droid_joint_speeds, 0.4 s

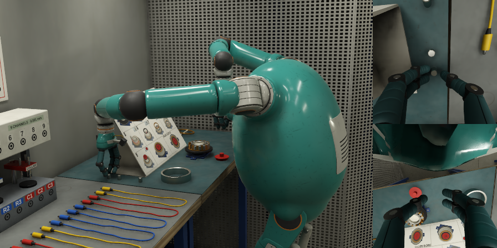R joints 112 38 -71 136 106 -82 32, 213 -12 176, 0 1 -100, 1 100 1, 28, tips 0 -23 146, 12 22 147, -12 22 147. L joints 83 59 -77 79 -89 79 129, 546 274 33, 0 0 -100, -2 100 0, 20, tips 0 19 146, 12 -17 147, -12 -18 146. Torso joints 475. Base. Camera -477 1485 577, 48 -84 -24, -87 -49 -3

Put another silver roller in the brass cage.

[0.00, 0.00, 0.00, 0.00, 0.00, 0.00, 0.00, 0.78, 0.000, 0.000, 0.000, 0.000, 0.000, 0.000, 0.000, 0.000, 0.000, -0.03, -0.02, -0.01, -0.02, -0.02, -0.04, 0.00, 0.84, 0.000, 0.000, 0.000, 0.000, 0.000, 0.000, 0.000, 0.000, 0.000, 0.000, 0.000, 0.000, 0.000]
